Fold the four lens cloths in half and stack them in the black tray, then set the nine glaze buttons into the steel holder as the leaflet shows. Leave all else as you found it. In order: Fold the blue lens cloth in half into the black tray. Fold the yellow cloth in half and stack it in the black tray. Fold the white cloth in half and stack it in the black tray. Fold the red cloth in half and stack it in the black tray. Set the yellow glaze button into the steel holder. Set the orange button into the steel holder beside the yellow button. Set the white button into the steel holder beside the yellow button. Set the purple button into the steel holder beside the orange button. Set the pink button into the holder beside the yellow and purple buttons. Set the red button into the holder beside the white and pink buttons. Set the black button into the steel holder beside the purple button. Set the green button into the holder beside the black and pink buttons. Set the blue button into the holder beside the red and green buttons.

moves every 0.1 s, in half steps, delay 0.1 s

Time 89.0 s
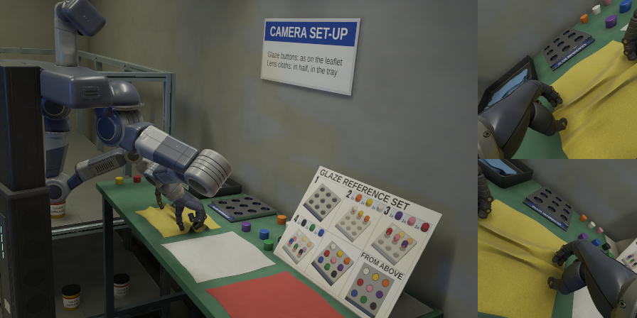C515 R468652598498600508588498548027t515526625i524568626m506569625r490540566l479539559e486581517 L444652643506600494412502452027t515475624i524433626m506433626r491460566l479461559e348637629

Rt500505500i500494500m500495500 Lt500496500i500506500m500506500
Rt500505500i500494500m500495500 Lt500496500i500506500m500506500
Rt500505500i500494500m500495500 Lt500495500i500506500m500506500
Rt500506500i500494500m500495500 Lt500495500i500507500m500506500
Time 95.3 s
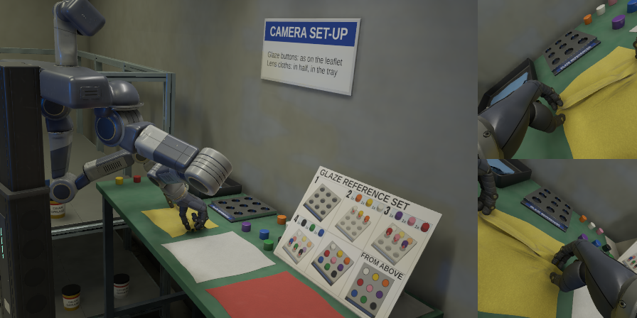C515 R471653599499600508588498547033t516525623i523574625m506572624r490541564l479539559e487580518 L451652646507600495412503452034t515476624i522428624m506427623r490459566l479461559e354637631

Rt501460496i498527497m500535496r500500502 Lt499540494i497467495m498464495
R494502499t501469496i500516499m499526496 Lt500531495i502489501m501491501
Rt502484497i502499502m500507500 Lt501515497i504504504m502507504
Rt499511504i502487503m500490504 Lt501493503i503510504m502512504
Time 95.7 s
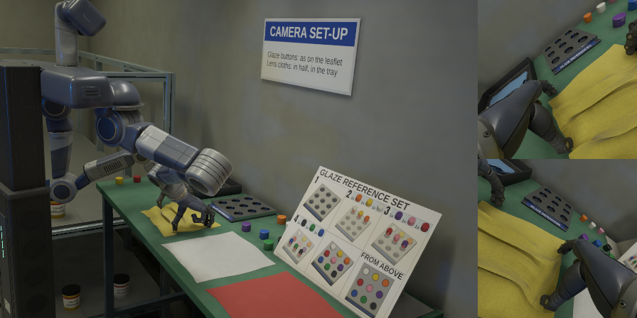C515 R471653599498600508588498547096t518485619i522599623m506608620r490541566l479539559e487580518 L451653646506600495412503452096t515516618i523403623m506402623r490460566l479461559e354637631

Rt498534505i501479502m500478504r500500497l500501498 Lt500484505i501506502m500507502
Rt499550500i499476500m500472501l501500497 Lt500484505m500505501
Rt501554493i499478498m500474498r500500497l501500497 Li500503501m500502501
Ri499483497m500481497r500500497l501500498 Lt501479502i500510500m500507499r500500498l500499499
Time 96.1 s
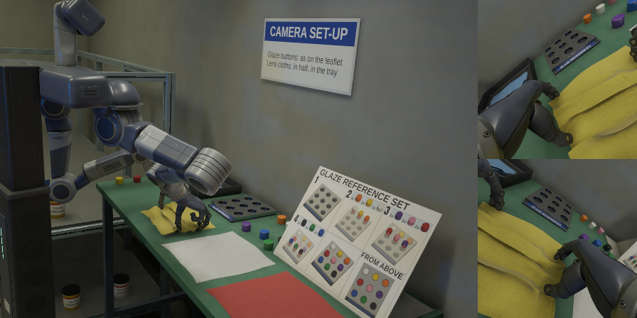C515 R470652599498600507588498548030t517529623i522571624m506578623r490541563l479539557e487580518 L450652646506600495412503452080t515504623i524410625m506409625r490460566l479461559e354637631

R502502502502500498500t501519494i500485497m500485498r500500497l500500498 Lt501467500i499516500m500513499r500500497l501500497
Rt499501500i500491499m500491500 Lt502465499i499514499m500513498r500500498l501500498
R498500500t498486506i501506504m500504503r499500500 Lt501480501i500501501m500502500
Rt498466508i501529505m500526504r500500502l500500502 Lt500510501i501481502m500484502r500500501l500500502
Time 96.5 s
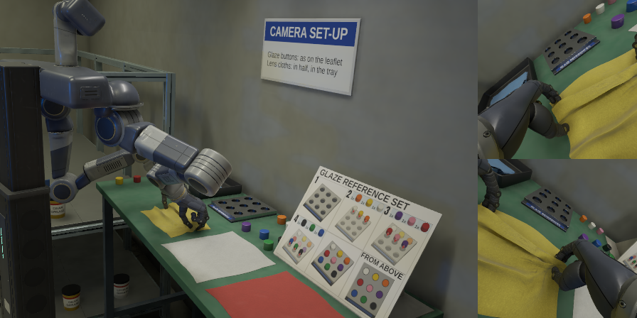C515 R471653599499600508588497547007t517541620i523560624m506566623r490540561l479539555e487580518 L450652646505600494412502452044t515482625i523424625m506421624r490460564l479461557e355637631

Rt498452505i501544501m500536504r500499503 Lt500529498i501471499m500474501r500500502
Rt499452499i501543498m500537501r500499503 L498508502t500532496m500478500
Rt499453493i500524494m500524497r500500502l500500502 Lt500531494i500489497l500500501
Rt499454488i500506498m500508498r500500502 Lt500524493i500496499
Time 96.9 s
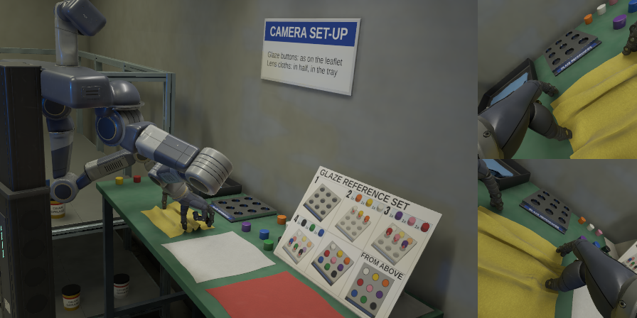C515 R472652600499600508588497547088t516504627i524606624m506607626r490539564l479539557e487580518 L451653647506600494412502452096t516508624i524396624m506394625r490460566l479461559e355637631

Rt499464486i500501500m500500499l500500502 L491504496t500516494
R493502497m500496501r500501501 Lt500508496m500501500
Rt500505503r500501501 Lt499495502
Rt500516508m500495501 Lt499490504
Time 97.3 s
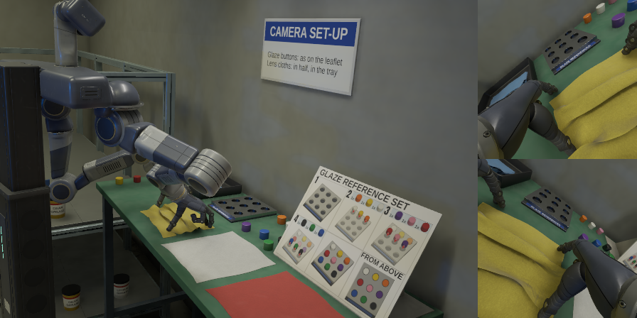C515 R471653599499600508588497547096t515471615i523606624m506610624r490540566l478539559e486581517 L450653646506600495412503452096t515522619i524394624m506392625r490460566l479461559e354637631

Rt500516507m500495501 Lt500490504m500503501
Rt500510504m500495501
Rm500494501 Lt501495502
Rt500505502 Lt501495502m500503501
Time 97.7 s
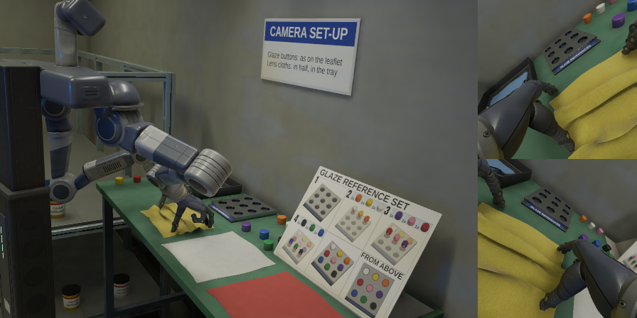C515 R471653599499600508588497547096t515485622i523606624m506608625r490540566l478539559e486580517 L450653646506600495412503452096t515515622i524394624m506392625r490460566l479461559e354637631

Rm500495501 Lt501495502
Rt500505502m500495502 Lt501495502
R498500500 L498500500t500495502m500504500
R498494500t500506502 L498494500t500495501
R498486500 L498486500t500495501
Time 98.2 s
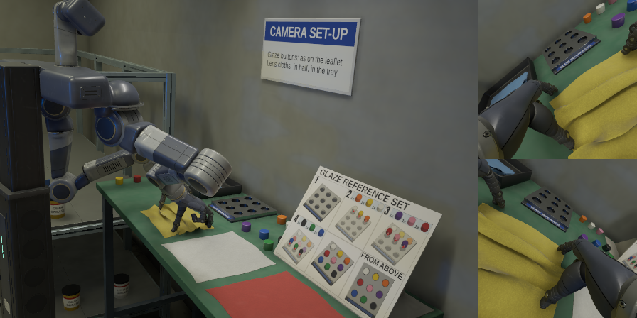C515 R471652599499600508588497547096t515489623i523606624m506605626r490540566l478539559e486580517 L450652646506600495412503452096t515511623i524394624m506396625r490460566l479461559e354637631

R498476500t500502500 L500476500m500499500
R498470500498500500500t500498499m500502499 L498470498t500502500m500498500
R500480500493494505500t500497499m500504499 L489478496497502509500t500504499m500498500
R502490502488488512500t500497499 L482490493495504517500
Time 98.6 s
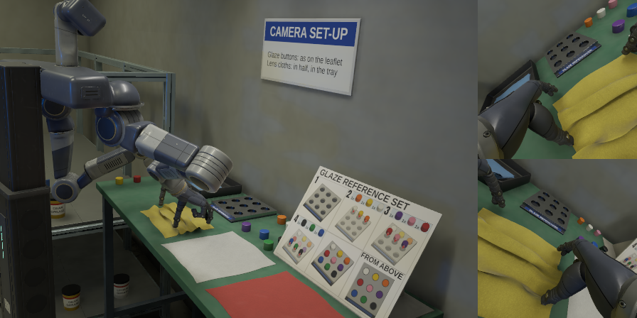C515 R471648599497600506587500549096t515489623i523606624m506604626r490540566l478539559e488576517 L450648646504600494412500453096t515511623i524394624m506395625r490460566l479461559e358637631

R502494502486488515500 L480496491495504519500m500499500
R502496502484488515500 L480496491496504521500t500501500
R500496502484486515500e516448521 L480496491496502521500
R500496502486488513500 L480496491495502519500
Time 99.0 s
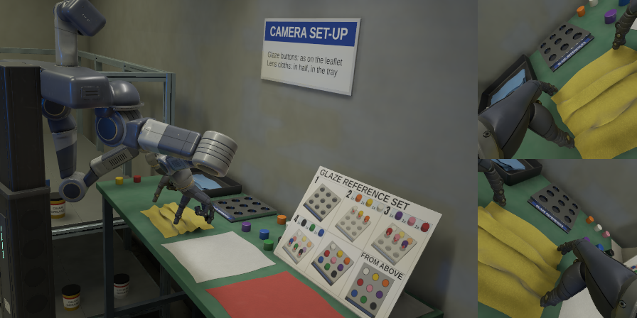C515 R471647599485599493581516557096t515488623i523606624m506606626r490540566l478539559e491566521 L445647644488599491412485455096t515513623i524394624m506394625r490460566l479461559e364636633

R500504502491492508500 L487504494496502513500
R498512500 L494514499
R496512499 L498514500
R498508500 L498508500
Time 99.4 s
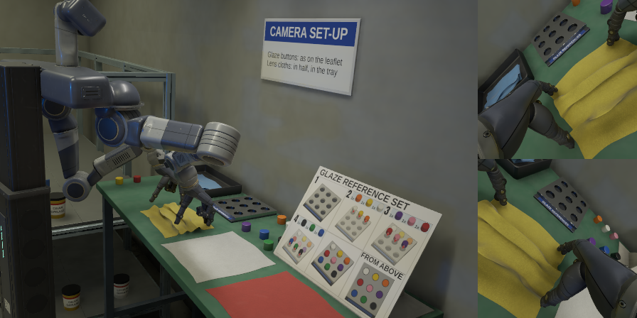C515 R471649599482598489578521559096t515488623i523606624m506606626r490540566l478539559e492564522 L444649643482598489413479456096t515513623i524394624m506394625r490460566l479461559e365636633

R498506500 L498506500
R498504500
hold
L498504500
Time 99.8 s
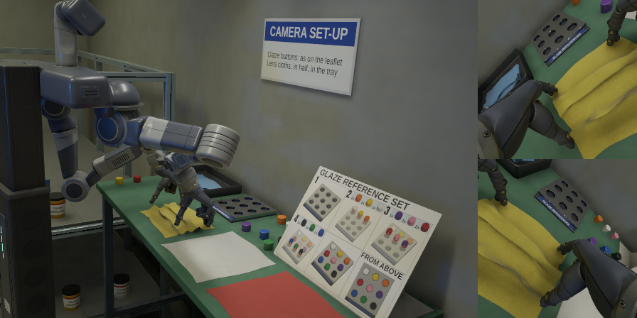C515 R471649599483598489578520559096t515488623i523606624m506605626r490540566l478539559e492565523 L444649643483598489412480456096t515512623i524394624m506394625r490460566l479461559e364636633

R502502502m500502499 L500504502
R505502503 L503502504
R507502503 L505502505m500498500
R507502505 L507502507
R509502506m500505500 L510502508m499495499
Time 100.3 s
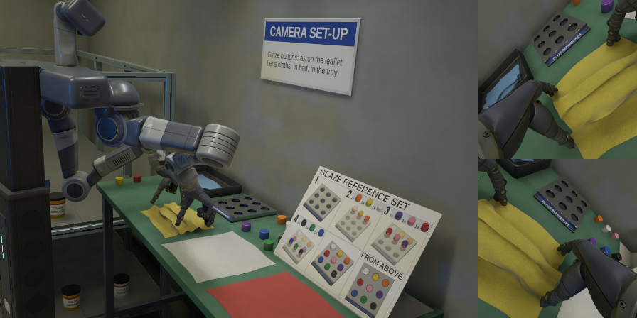C515 R472649600483598489578520559096t515488623i523606624m506603625r490540566l478539559e492565523 L445649644483598489412480456096t515513623i524394624m507398626r490460566l479461559e365635633

R514500508m500507500 L512502510m499493499
R516500509 L514502510
R514502510m500508499 L514502510m500493499
R514502510m500508499e504494509 L512502510m500492499
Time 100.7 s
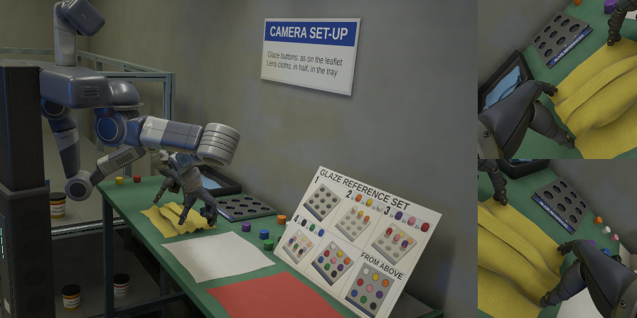C515 R475649601483598489578520559096t515488623i523606624m506603626r490540566l478539559e492564524 L448649645483598489412480456096t515513623i524394624m506397625r490460566l479461559e368635634

R514502510m500509499e504494509 L512502510m500492499
R514502510m500509499e503494508 L514502510m500492499
R514502510 L514502510
R516502509m500509498 L514502510
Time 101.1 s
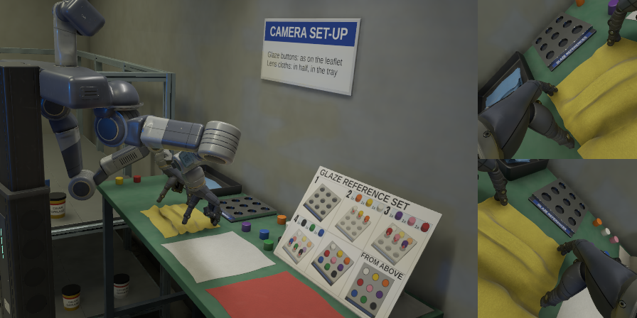C515 R478649603483598489578520559096t515488623i523606624m506605626r490540566l478539559e493563525 L451649647483598490412480456096t515513623i524394624m506394625r490460566l479461559e371634635

R516502509m500509498 L514502510
R516502509m500509498 L514502512
R514502510 L514502512
R514502508 L514502510
